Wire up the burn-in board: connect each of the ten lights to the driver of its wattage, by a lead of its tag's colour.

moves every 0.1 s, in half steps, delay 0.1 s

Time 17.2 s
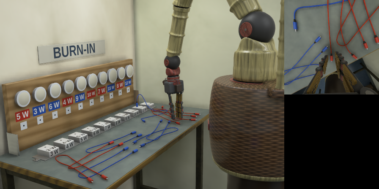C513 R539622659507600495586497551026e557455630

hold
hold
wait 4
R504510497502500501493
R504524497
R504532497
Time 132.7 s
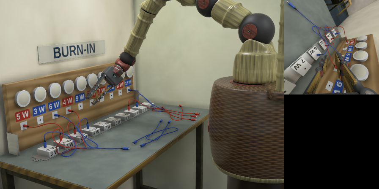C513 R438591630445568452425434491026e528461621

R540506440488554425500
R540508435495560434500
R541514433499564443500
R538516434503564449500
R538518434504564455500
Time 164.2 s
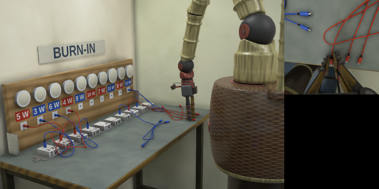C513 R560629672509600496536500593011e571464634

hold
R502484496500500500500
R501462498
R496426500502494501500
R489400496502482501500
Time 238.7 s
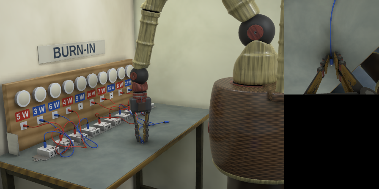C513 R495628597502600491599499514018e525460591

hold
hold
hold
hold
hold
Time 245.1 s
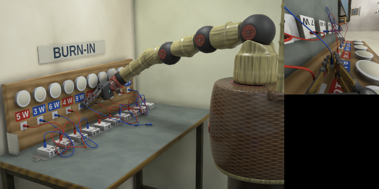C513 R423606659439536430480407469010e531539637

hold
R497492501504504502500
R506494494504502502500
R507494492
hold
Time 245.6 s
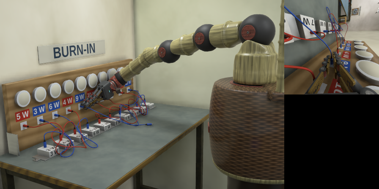C513 R423606659438537430481407468010e530535638

hold
hold
hold
hold
R505494496500500500510
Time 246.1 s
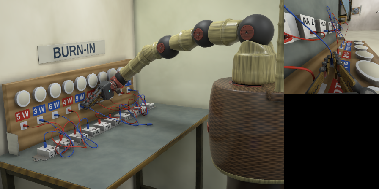C513 R423606659438537431481407468010e530530638

hold
hold
R503494495
hold
hold
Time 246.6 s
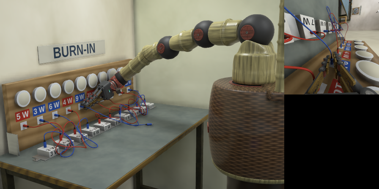C513 R423606659438537431481407468019e530532638

R505494496
hold
hold
hold
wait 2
R507494492
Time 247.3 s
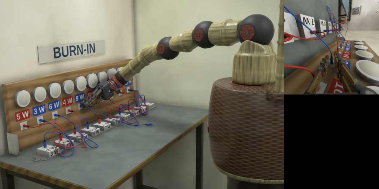C513 R423606660438537431481407468020e530532638

hold
hold
hold
R506494497501508503500
R511492497503516506500
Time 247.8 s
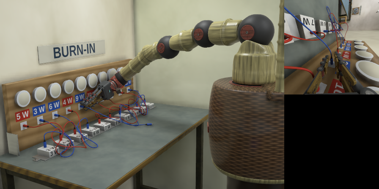C513 R423606659438537431481407468020e530531638

R523484504505522507500
R536478506505522507506
R554458505504518502500
R572440498503512495500
R573432487503514479500
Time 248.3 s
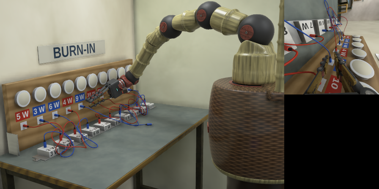C513 R432601661425535445479407469020e534507640

R565448474498520458500
R557458467496526441500
R553472470491534429500
R555482475489544421500
R558494482489554424500
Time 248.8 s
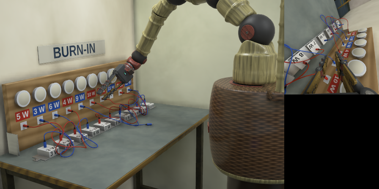C513 R448591655436565460436425483026e540470631

R559500489493560430500
R559506491496564441500
R558512493500566450500
R560516494505566457500
R559520496506564464500
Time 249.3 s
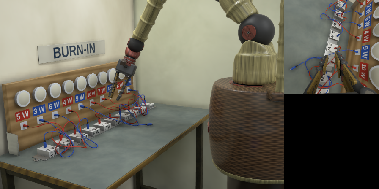C513 R465594652465593486411472536026e540448616

R558520498505562471500
R560526499504562472500
R564528501503564474500
R568532501501566473500
R572538503499568472500
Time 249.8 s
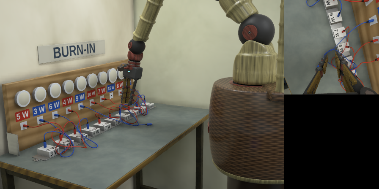C513 R481601652486599502439490578026e538445613

R573544504498568470500
R573554504497560471500
R570564506500544475500
R554564505501526485500
R534554500
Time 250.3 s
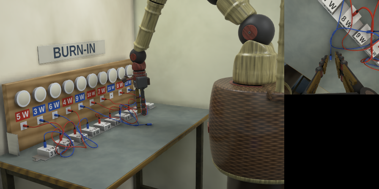C513 R499616653508600501478501597026e533455618

R516534500501502498500
R505516498
R501504498
hold
hold
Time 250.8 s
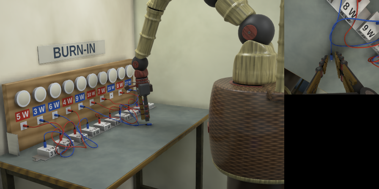C513 R500621653509600502479501598026e532459620

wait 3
R500496500
R499498502
R499498502
hold
hold
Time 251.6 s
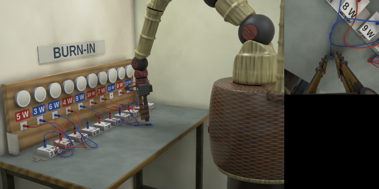C513 R500622654509600501478501598026e532460620

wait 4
R502510496502500501493
R503524495
R503530495
R502526496
R501516498
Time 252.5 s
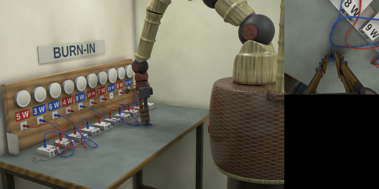C513 R500626653509600502478500598026e531463621

R502510496
hold
hold
hold
R501500498501500498481
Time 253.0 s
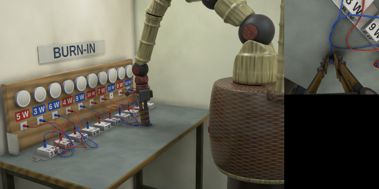C513 R500629653509600502479500598019e530465621

hold
hold
hold
hold
R503500495
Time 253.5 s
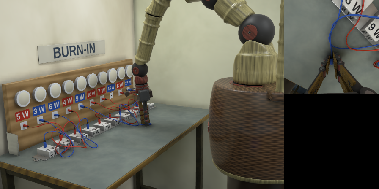C513 R500629654509600503479499598011e530465621

hold
hold
hold
hold
hold
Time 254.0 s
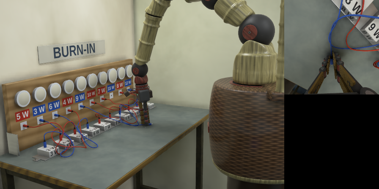C513 R500629654509600503479499598010e530465621

hold
R502484496
R501464498500498500500
R498428504504488502500
R499404506506472501500
R494396515510446499500
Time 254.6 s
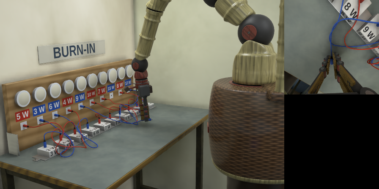C513 R500617654508600506470497595010e534455617

R491404525515420494500
R483420536516408488500
R479434543516408484500
R474450552517410477500
R474458556520410472500
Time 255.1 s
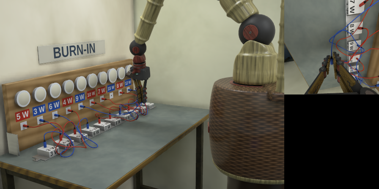C513 R495598664507597524412495547010e538444610

R471466562521414466500
R468472562522416460500
R467482564523420453500
R466486566526426448500
R466492566530432441500
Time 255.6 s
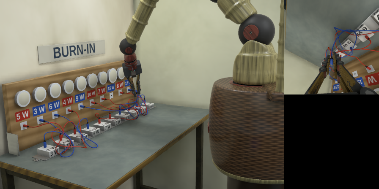C513 R488593679513588545404523483010e533448609

R462494566533436436500
R460500565537444429500
R457508566539452425500
R452526563539464428500
R445540559537472436500
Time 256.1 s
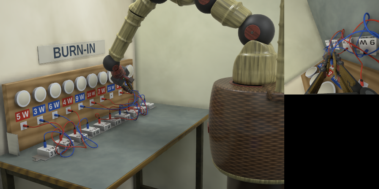C513 R477594697528558576453578458010e518469609

R444552549529484455500
R446558536518490476500
R453544527509496491500
R465522522
R477506513
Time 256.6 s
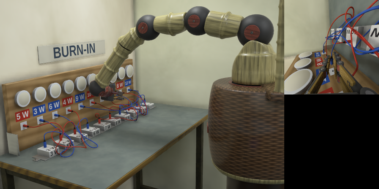C513 R462607709534535587482594470010e507510611

R490500506
hold
hold
hold
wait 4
R497494501498498499500
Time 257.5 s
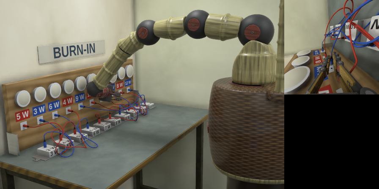C513 R460608710533535588481593470010e507512611

R494492503497496496500
R491492504
R491494504
R491494504
R492494502
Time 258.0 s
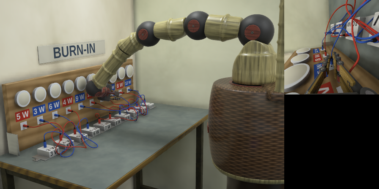C513 R458607711532536588484593468010e507514611

R492494502500498500500
R492492502
R485490506502496501500
R480490507502496501500
R481490506
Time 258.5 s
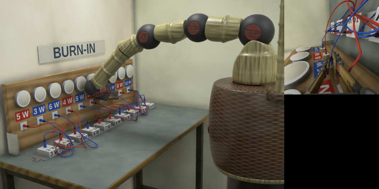C513 R456607713532535588484593468010e507517611

R481488506501494503500
hold
hold
hold
R495492502503496504500
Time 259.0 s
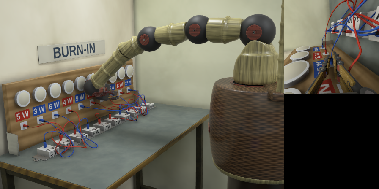C513 R455607713533536587484593468010e507520611

R504494497502498501500
R506494497
hold
hold
R505494496
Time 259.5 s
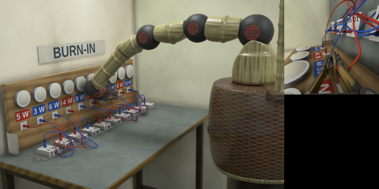C513 R455607713532535588484594468010e506517611

hold
hold
R504494497500500500510
R502494496500500500507
hold
hold
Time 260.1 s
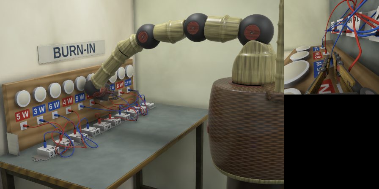C513 R455607713532535588484593468012e507516611

hold
R503496499
hold
hold
hold
